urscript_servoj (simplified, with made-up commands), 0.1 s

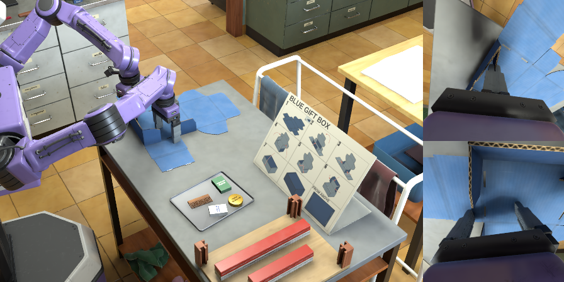R joints 115 15 61 77 -34 -91 60, 557 -57 15, 1 0 -100, -32 95 0, 90. L joints 130 19 59 97 -31 -86 25, 478 42 59, 5 0 -100, 88 47 5, 1. Torso joints 457. Base. Camera 204 -1449 1140, 27 73 -63, 93 -35 -1
right: servoj([2.0147, 0.2693, 1.0642, 1.3420, -0.5871, -1.5840, 1.0427])
right: rq_move(12)
left: servoj([2.2649, 0.3309, 1.0297, 1.6883, -0.5333, -1.4988, 0.4408])
left: rq_move(251)
set_torso([0.457])
set_base([0.000, 0.000, 0.0000])

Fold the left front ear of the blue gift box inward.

right: servoj([1.9780, 0.2567, 1.0526, 1.3362, -0.6128, -1.5543, 1.0284])
right: rq_move(11)
left: servoj([2.2363, 0.3322, 1.0543, 1.6902, -0.5508, -1.5116, 0.3384])
left: rq_move(254)
set_torso([0.455])
set_base([0.000, 0.000, -0.0005])
